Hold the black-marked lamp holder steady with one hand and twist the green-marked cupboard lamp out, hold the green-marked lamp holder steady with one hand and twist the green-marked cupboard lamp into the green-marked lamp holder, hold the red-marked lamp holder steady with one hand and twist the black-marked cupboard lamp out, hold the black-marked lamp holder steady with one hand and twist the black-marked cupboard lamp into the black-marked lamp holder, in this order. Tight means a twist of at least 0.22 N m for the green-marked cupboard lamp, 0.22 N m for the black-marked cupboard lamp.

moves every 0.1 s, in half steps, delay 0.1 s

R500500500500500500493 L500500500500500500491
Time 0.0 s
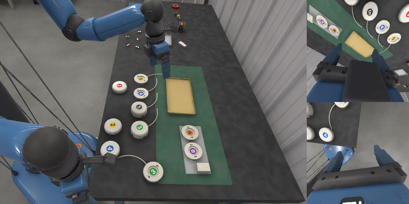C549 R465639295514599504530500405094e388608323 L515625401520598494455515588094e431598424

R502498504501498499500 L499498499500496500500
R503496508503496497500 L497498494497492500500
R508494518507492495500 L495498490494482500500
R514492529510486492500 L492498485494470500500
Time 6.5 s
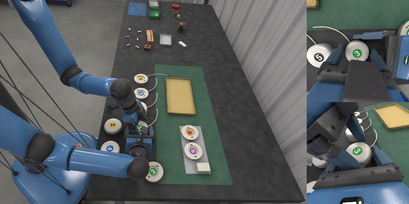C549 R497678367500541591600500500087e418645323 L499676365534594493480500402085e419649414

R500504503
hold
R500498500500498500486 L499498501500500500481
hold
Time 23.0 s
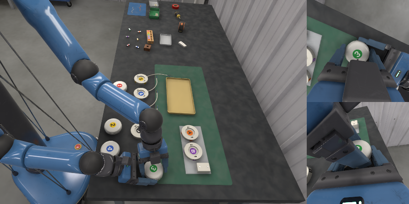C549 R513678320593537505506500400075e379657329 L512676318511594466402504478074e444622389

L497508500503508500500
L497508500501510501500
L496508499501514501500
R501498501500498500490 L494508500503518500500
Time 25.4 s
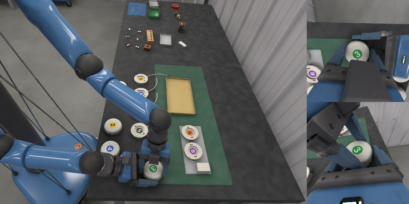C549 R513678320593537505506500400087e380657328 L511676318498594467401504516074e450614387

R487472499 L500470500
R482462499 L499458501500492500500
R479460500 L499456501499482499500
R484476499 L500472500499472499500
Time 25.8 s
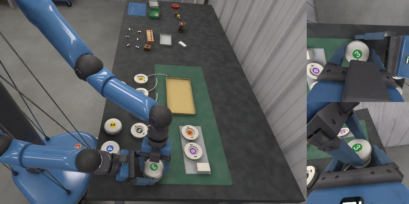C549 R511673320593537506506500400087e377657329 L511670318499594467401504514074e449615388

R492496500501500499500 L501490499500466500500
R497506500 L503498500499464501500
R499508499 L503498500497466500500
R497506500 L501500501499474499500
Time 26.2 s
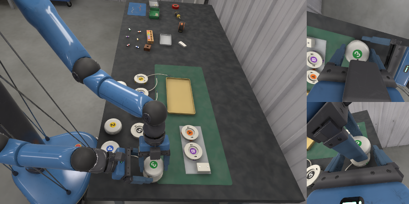C549 R509670320593537506506501400087e375658329 L511667318508594467401504486074e445621389

L500500500499484499500
hold
hold
L500498500
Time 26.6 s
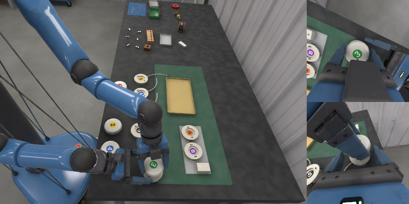C549 R508671320593537506506501400087e375658329 L511667318512593467403504476074e444622389

hold
hold
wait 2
R507508501 L500510500500498500500
R514518502 L501520501
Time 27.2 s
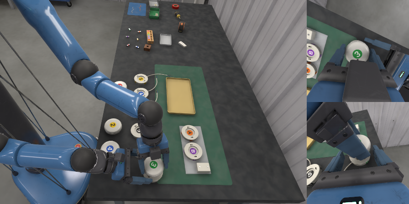C549 R508671320593537506506501400087e375658329 L511667318512594467403504476074e444622389

R518524501 L500526503
R518526501499500501500 L501528501499500501500
R513522501 L500524500
R507516501 L500516500
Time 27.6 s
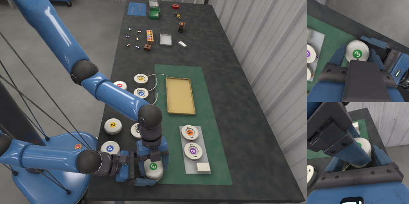C549 R512676320593537506506500400087e378657329 L512672318512594467403504475074e444623390

R503510500 L499510501
hold
L500498500
R500498500500500500486
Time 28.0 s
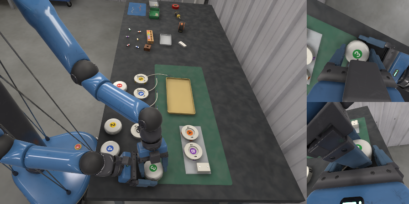C549 R513678320593537506506500400087e379657329 L512675318512593466403504475074e444623390

hold
hold
hold
hold
hold
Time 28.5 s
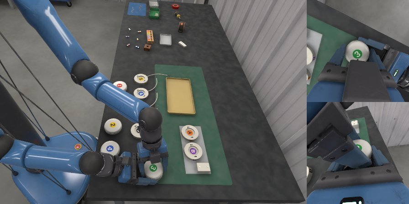C549 R513678320593537505506500400075e380657329 L512675318512594467403503475074e444623390

R499500501500500500496
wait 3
L500506500
L500512500
L500510500500504500500
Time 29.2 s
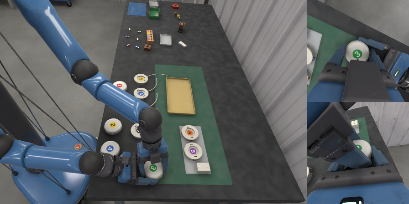C549 R513678320593537505506500400075e379657329 L512676318512593467403504475074e444623390

L500506500500506500500
L500508500500508500500
L499508499500510500500
L497508500500508500500
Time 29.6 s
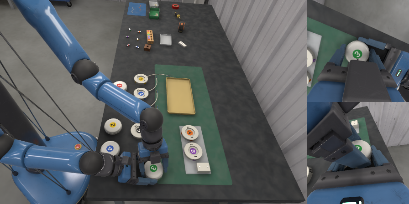C549 R513678320593537505506500400075e379657329 L512676318511593466402504480074e444622390

L497508500500510500500
L497508500503514500500
R500500500500500500490 L497508500503518500500
L499502499500522500500
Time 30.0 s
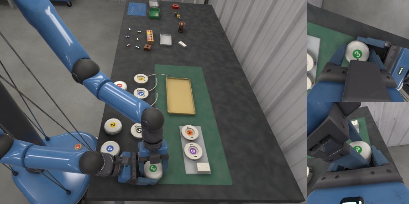C549 R513678320593537505505500400075e379657329 L512677318508594466401504488074e445621389

L499502501500526500500
L496502502501526501500
L496502502503528500500
L496502502503526500500
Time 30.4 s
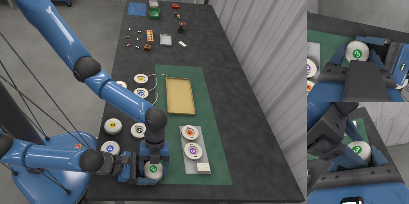C549 R513678320593537502502500400075e379657329 L511677318503594465400504501074e447619389

L496502502501524501500
L497502503500522500500
L497502503501518499500
L497498503
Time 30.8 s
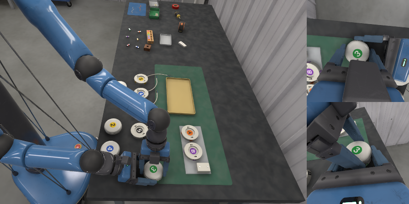C549 R513678320593537502502500400075e379657329 L511677318500594465401504510074e449616388

L499496501503512500500
hold
L499496501
hold
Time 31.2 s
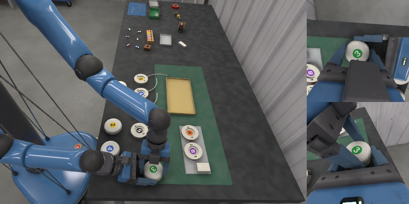C549 R513678320593537502502501400075e379657329 L511677318499594466401504512074e449616388

hold
L499498501
R499500504499490501512 L499502501500510500511
hold
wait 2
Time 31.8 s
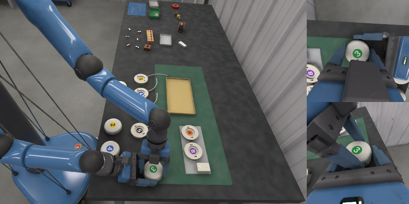C549 R513679320593537504504500400087e379657329 L511677318499594466401504514074e449615388

hold
hold
hold
R499500501500500500500
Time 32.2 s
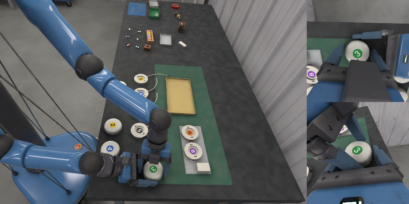C549 R513678320593537506506500400087e379657329 L511677318498594466401504516085e450615388

hold
hold
R500498500
hold
R497492500 L500494500
